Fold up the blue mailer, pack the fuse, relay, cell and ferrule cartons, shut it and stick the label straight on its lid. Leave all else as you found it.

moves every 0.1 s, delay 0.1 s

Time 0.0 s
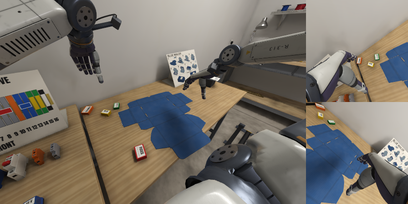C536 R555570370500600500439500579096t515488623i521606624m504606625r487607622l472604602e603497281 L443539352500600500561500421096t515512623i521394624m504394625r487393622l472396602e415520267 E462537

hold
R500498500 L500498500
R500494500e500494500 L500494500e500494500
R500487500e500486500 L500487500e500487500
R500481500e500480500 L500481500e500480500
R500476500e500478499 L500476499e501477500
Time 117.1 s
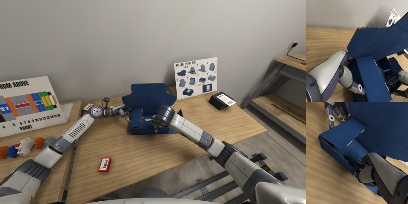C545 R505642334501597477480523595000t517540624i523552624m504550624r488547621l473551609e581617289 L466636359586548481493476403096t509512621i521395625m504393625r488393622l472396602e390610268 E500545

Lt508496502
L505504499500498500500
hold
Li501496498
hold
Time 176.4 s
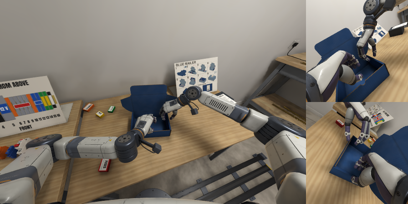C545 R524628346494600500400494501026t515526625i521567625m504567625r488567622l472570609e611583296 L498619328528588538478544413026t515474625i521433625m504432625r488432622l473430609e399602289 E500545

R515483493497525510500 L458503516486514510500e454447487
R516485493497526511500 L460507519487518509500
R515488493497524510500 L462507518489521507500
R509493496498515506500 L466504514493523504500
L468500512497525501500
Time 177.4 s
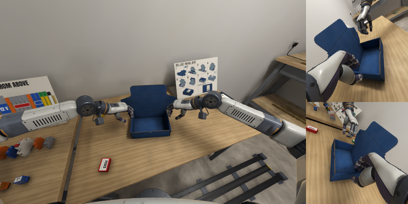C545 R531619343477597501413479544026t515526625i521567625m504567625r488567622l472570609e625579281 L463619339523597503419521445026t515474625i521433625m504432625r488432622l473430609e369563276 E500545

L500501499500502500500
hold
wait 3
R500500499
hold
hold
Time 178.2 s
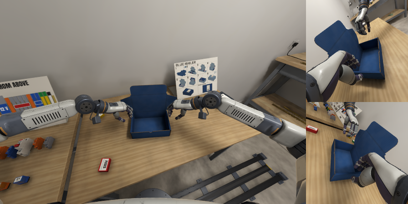C545 R531619343477597501413479544026t515526625i521567625m504567625r488567622l472570609e625579281 L463619339523597503418521447026t515474625i521433625m504432625r488432622l473430609e369563275 E500545

hold
Lt502499500i500497500
Lt523489498i501482501m500491503r500497501
Lt544470488i502454494m500472505r499483502l497492500
Lt547452472i504439481m500442496r497454497l492474496
Lt526443459i504451477m501433480r496441486l490459486
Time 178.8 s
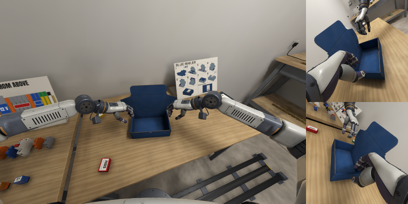C545 R531619343477597501413479544026t515526625i521567625m504567625r488567622l472570609e626579281 L463619339523597503418521447032t540463623i523412626m504421629r487426623l472428609e369563275 E500545

Lt496450460i502473481m501448474r496449478l492462480
Lt488470475i501489490l496477484
Lt491488490i500498498r499489491
Lt498503503i495517514m499513510r500502501l500498498
Lt496518512i491550526m499559521r501532516l501515510
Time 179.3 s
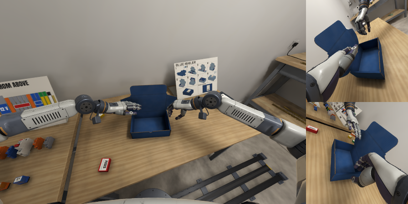C545 R531619343477597501413479544026t515526625i521567625m504567625r488567622l472570609e626579281 L463619339523597503418521447028t559398574i526361602m504349605r482360603l461381590e369563275 E500545

Lt486533513i492576521m501596495r505581507l508553513
Lt474542504i497570507m502585459r507591467l514575487
Lt471539494i501542498m501544454r506560448l513559461
Lt479527495i500513498m500511475r503518458l511525459
Lt488513497i500503499m501502493l504503479
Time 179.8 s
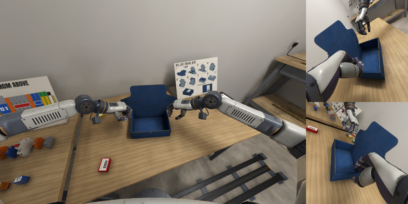C545 R531619343477597501413479544026t515526625i521567625m504567625r488567622l472570609e626579281 L463619339523597503418521447000t534441585i517447626m505455584r490459582l474458581e369563275 E500545

Lt495503498m501501495r500500496
Rt502501500i500502500 Lt497502499i500504499
Rt522508499i500515501m500510503r499504501 Lt499501499i499500500l500500499
Rt544529488i503545494m500528505r499517503l498508500 Lt499500499i499500500
Rt547548472i505565478m500559496r497546497l493523496
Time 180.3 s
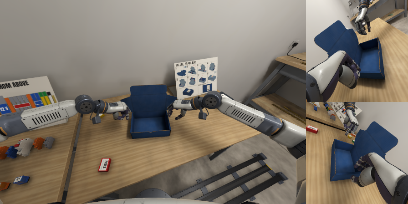C545 R531619343477597501413479544028t522528625i521572626m504569626r488568622l472570609e626579281 L463619339523597503418521447000t521456582i517452625m506457575r490460566l478461560e369563275 E500545

Rt526558459i505556471m501567481r496559486l490540486 Lt500500499i500501500
Rt498551460i503529479m501552474r496552478l491539480
Rt487533473i501510491r498528482l495527481
Rt491513490i499502498
Rt499496504i494484515m499487510r500497501
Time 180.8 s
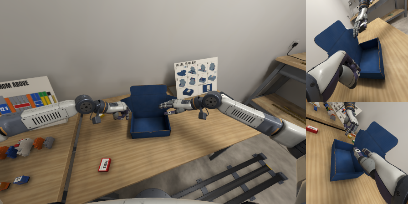C545 R531619343477597501413479544031t562600576i527642599m504649606r483638605l461617591e626579281 L463619339523597503418521447000t521456580i517452624m506457575r490460566l478461559e369563275 E500545

Rt496482512i490452528m499441521r501467516l501487510
Rt486468513i492423525m500404495r505419506l507449517
Rt474459505i496429511m502416459r507410466l515423491
Rt470460497m504456454r506441448l514437462
Rt478472494r502482460l513473459
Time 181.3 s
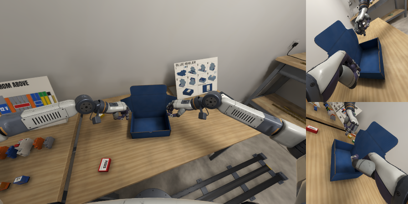C545 R531619343477597501413479544000t544573588i516566629m504554603r488558607l464566602e626579281 L463619339523597503418521447000t521456580i517452624m506457575r490460566l478461559e369563275 E500545

Rt489487496i500496499m500498493l504496479
Ri501497499m500499495r500500496l501500494
R497505503500498500500t497498497i501497499 L503505501501501500500
R488517508503491501500i501496499l500500499 L510518504503505499500
R483528511504488502500 L513529506504506498500
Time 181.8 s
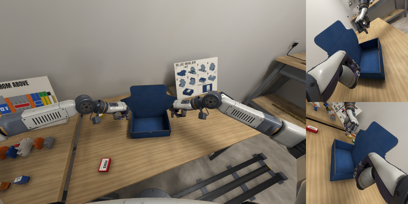C545 R530620343477597501412479543000t523546582i517550625m506543575r490540567l478539560e625579281 L463620340523597503418521448000t521456580i517452624m506457575r490460566l478461559e369563276 E500545

R488531509503491502500 L509531505503504499500
R496525504 L504525502e505508506
R500518500 L501518499
R500513499 L500512499
R500514499 L499515499
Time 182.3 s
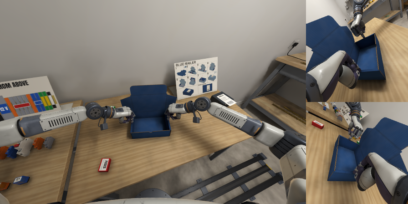C545 R525632347474597502408475531000t521544580i518547624m506543574r490540566l478539560e619587285 L467631342525597506415525454000t521456580i517453624m506457575r490460566l478461559e373569280 E500545

R500516500 L499517500
Ri499500500 L499518500
R501514500i499501500 L498515499
R501507500 L498508499
R499499496i499501500e504492501 L502500495i500498501
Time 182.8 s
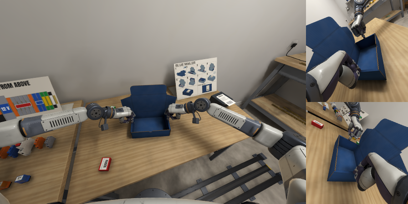C544 R525632348473596504409474531000t521544580i517547624m506543574r490540566l478539560e619588286 L467632343526596508415526454000t521456580i517453624m506457575r490460566l478461559e373570282 E500545

R493490484e507490498 L509492485
R488485469i500501500 L516486472
R488489458 L519489461
R488500456 L519499459i499500500
R489512463i500502501 L517512465
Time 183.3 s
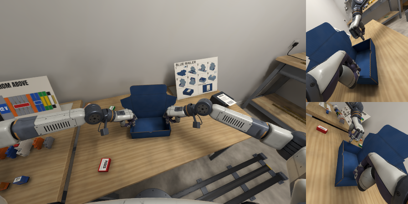C545 R522628338475597502408475532000t521544580i518546624m506543574r490540566l478539560e623584281 L472628334524597506415524454000t521456580i517452625m506457575r490460566l478461559e371567278 E500545

R491520474 L513520476
R494523491 L508523491
R496520506 L503519507
R498512519 L500512519
R498501519 L498502519e505493511
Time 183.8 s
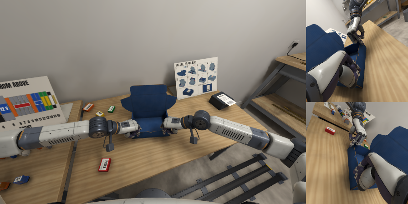C545 R518636326475597502408475532000t521544580i518547624m506543574r490540566l478539560e623588279 L478636323525597506415524453000t521456580i517452625m506457575r490460566l478461559e373574278 E500545

R499490507 L499490506
R500480495 L501480495
R500473494 L502473494
R498473506 L502474506
R494482527e490494519 L501482528
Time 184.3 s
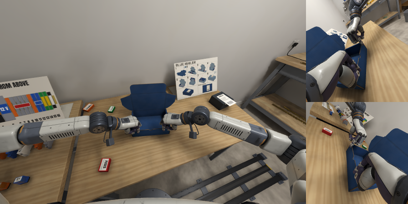C545 R517631329475597502408475532000t521544580i518547624m506543574r490540566l478539560e622586281 L479630325525597506415524453000t521456580i517452625m506457575r490460566l478461559e373570280 E500545

R500490538499501499500 L494490539499499500500
R518489533497502498500 L477489531497498501500
R536485522496504497500 L461485516496497502500
R545482514496504497500 L452482507495496502500
R547482513496504497500 L451482505495496502500
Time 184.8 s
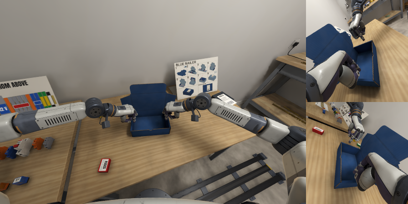C545 R523622342477597499409479535000t521544580i518547624m506543574r490540566l478539560e621582285 L470622338523597503416521450000t521456580i517452625m506457575r490460566l478461559e372564279 E500545

R549483515495504497500 L449483507494496503500
R542486514495504497500 L457486506495496503500
R524491508 L476492504
L494497500
L500500500e500496501
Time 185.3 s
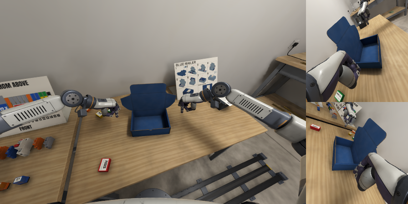C545 R544615349481598494410486542000t521544580i518547624m506543574r490540566l478539560e627575280 L448614341520598497419514444000t521456580i517452625m506457575r490460566l478461559e366560269 E500545

hold
hold
hold
Lt500500505i499494502m500500502
Lt498505524i500477504m499497517
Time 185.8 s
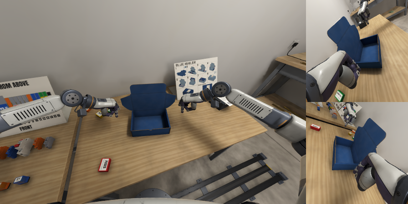C545 R544615349481598494410486542000t521544580i518547624m506543574r490540566l478539560e627576281 L448615341519598497419514444000t521456580i517452625m506457575r490460566l478461559e366559269 E500545

Lt496527541i500458503m498481539
Lt494551536i504457500m499448545l501500500
Lt496547518i505465496m501446531
Lt498531501i506480496m502464510
Lt500513497m501481500
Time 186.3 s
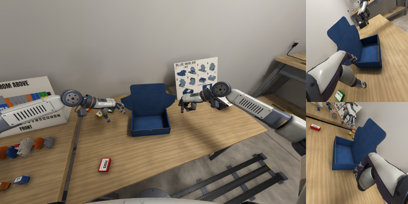C545 R544615349481598494410486542000t521544580i518547624m506543574r490540566l478539560e627576281 L448615341519598497419514444085t515504625i521402627m506406626r490460566l478461559e366559269 E500545

hold
hold
L497504487502515500500t500493501i500507501m500505500
L495507474505530500500m500505500
L494508468507537499500m500505500
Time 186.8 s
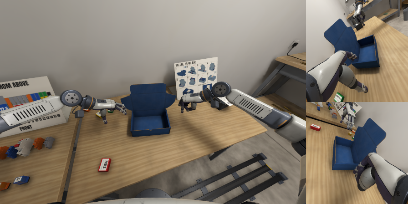C545 R544615349481598494410486542000t521544580i518547624m506543574r490540566l478539560e627575281 L448616337518598496412515455095t516508624i523399625m506397625r490460566l478461559e366559268 E500545

L494508468507537499500t499495501m500501500
L494508468507537499500t499499500m500503500
L495508469507537500500
L495508468507538500500t500501500e503501507
L494508468507538500500
